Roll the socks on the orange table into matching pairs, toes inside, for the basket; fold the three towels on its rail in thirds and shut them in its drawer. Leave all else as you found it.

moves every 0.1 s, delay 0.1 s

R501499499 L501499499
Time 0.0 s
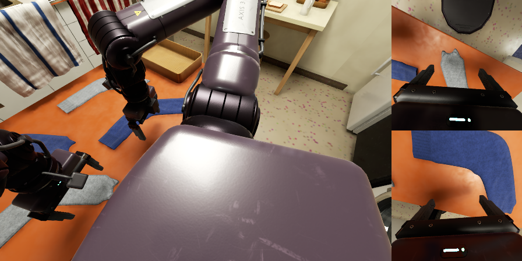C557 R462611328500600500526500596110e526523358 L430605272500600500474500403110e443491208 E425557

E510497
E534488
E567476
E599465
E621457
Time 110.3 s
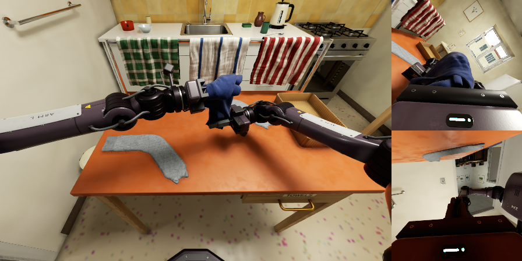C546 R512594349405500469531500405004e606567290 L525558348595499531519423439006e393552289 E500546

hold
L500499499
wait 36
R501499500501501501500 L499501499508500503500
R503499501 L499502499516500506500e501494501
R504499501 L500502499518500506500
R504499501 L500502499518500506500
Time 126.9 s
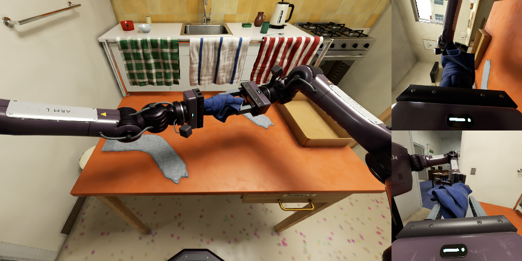C546 R521570347405500469469483594060e606565290 L525570349595500531501600496006e401534293 E500546

R499499498500500500497
hold
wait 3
R499498499500500500497
hold
R499499498500500500497
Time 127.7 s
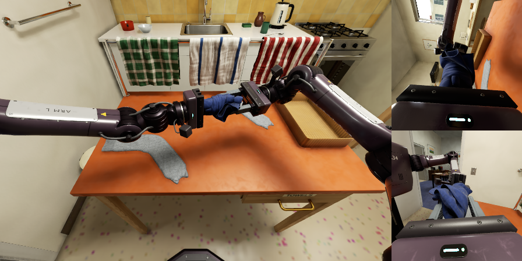C546 R521570347405500469469483593054e606565291 L525570349595500531501600496006e401534293 E500546

hold
R499499499500501500497
R499499499
R499499499500500500497
hold
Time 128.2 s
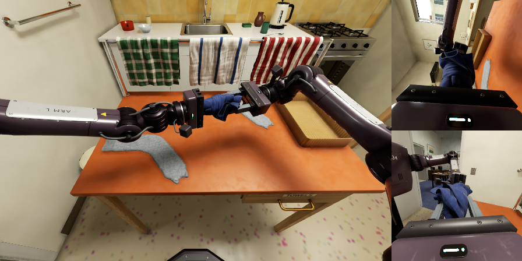C546 R521570347405500469469483594047e606566290 L525570349595500531501600496006e401534293 E500546

hold
R499499498500501500497 L500499498501501500500
hold
R499499499
hold
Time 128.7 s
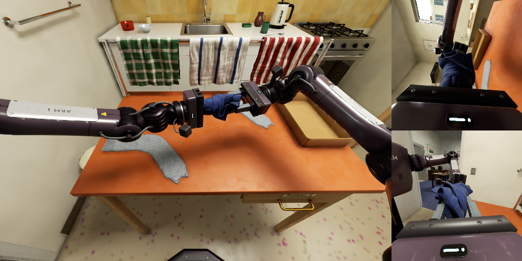C546 R521570347405500469469483594045e606566290 L525570349595500531501600497006e401534294 E500546

hold
hold
hold
hold
hold
hold
R499499499500500500500
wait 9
L500500497500500500510
L500500497500500500505
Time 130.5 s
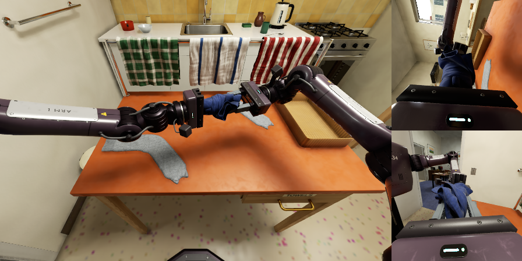C546 R522570347405500469469483594045e606565290 L525570349595500531501600497006e401534293 E500546

hold
hold
hold
R499498499500500500497
R499498499500500500509
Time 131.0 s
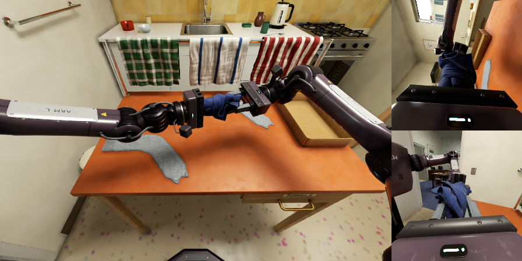C546 R522570347405501469469483594044e606565291 L525570349595500531501600497010e401534293 E500546

hold
R499499498
R499499498500501501497
hold
R499498499500500500500 L499500498
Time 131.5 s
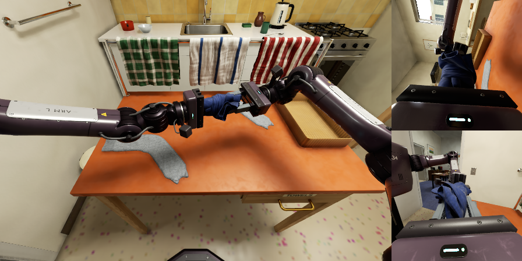C546 R522570347405500469469483594044e606566290 L525570349595500531501600497010e401534293 E500546

L498499498
L496500497
L495500496
L494500496e498498498
L493500496e499496498
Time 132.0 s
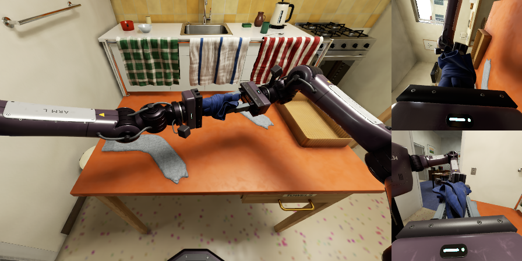C546 R521570347405500469469483594041e606565291 L524570348595500531501600497010e400534293 E500546

L492500495e498496497
L491500495e496497496
R500499499500500500497 L490499495e496498496
R500499499500500500496 L492499496e497498497
R499499499500500500509
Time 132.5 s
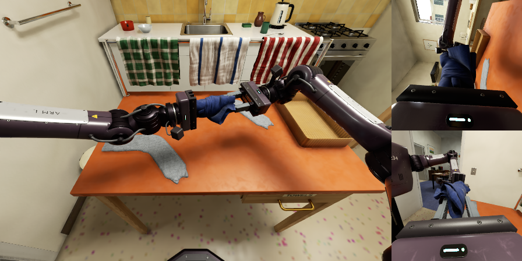C546 R521570347405500468469483593040e606565291 L520570347595500531501600497010e398532291 E500546

L499499498
hold
R499499498500501500497
hold
R500499498500500500497
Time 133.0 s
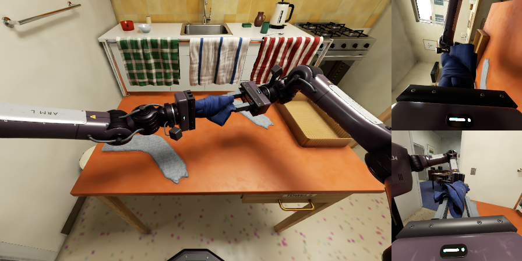C546 R521570347405500469469483594039e606565291 L519570347595500531501600497010e398532290 E500546

hold
hold
R499499498501500500497
hold
R499499498500500500497
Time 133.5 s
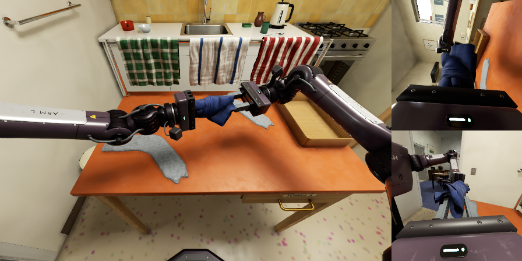C546 R522570347405500469469482593036e606565291 L519570347595500531501600497010e398532290 E500546

hold
hold
R499499499500500500497
hold
hold
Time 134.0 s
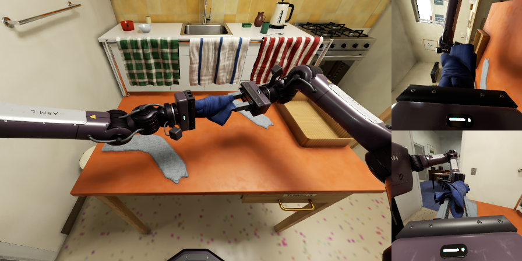C546 R521570347405500468469483593033e606565291 L519570347595500531501600497010e398532290 E500546

R499499498500501500497
hold
hold
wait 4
L500499498500501500512
hold
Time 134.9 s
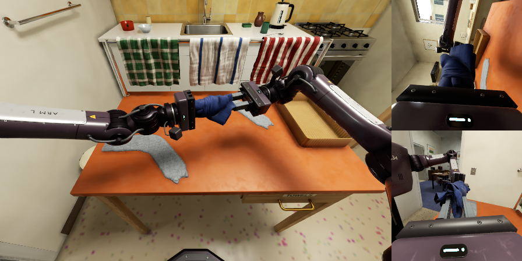C546 R522570347405500469469483594026e606566290 L519570347595500531501600497010e397532290 E500546

L500499498500500500500
hold
R499499499500500500497
R499499499500500500496
R499499498500500500509
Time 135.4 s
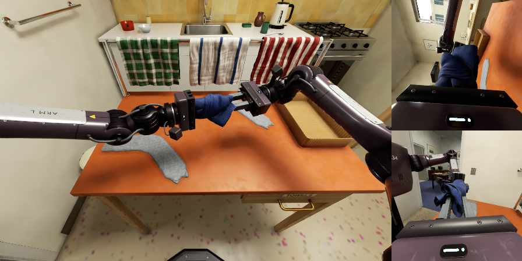C546 R522570347405500469469483594026e606565291 L519570347595500531501600497020e397532290 E500546

R499499498
R499499498500500500497
hold
R499499499500500500497 L500500499500500500491
hold
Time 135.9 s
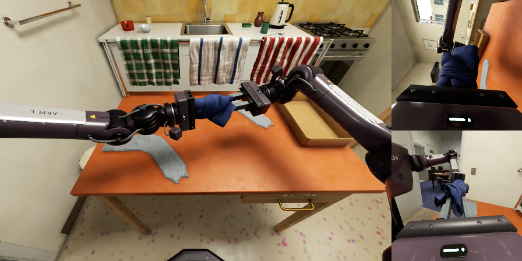C546 R522570347405500469469483594025e606565291 L519570347595500531501600497020e397532290 E500546

hold
R498499498500501500497
hold
hold
hold
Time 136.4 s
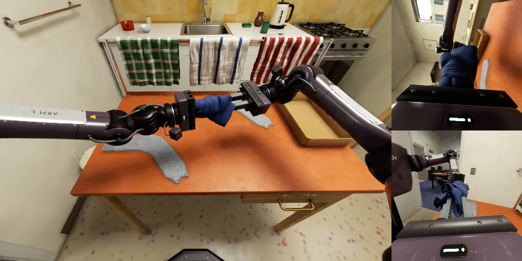C546 R521570347405500469470483594022e606566290 L519570347595500531501600497011e397532290 E500546

R499500498500500500509
R499500498500500500497
hold
hold
R499499498500500500496
hold
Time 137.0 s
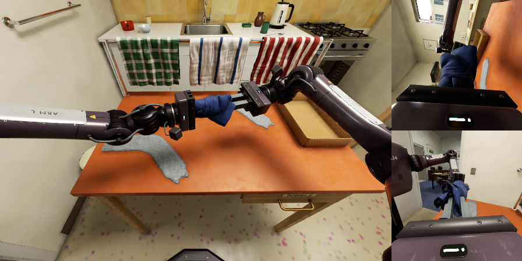C546 R522570347405500469469483594016e606566290 L519570347595500531501600497011e397532290 E500546

hold
hold
R497499498500500500492
R495499497500500500492
R495499497500500500495
R495499497500500500495
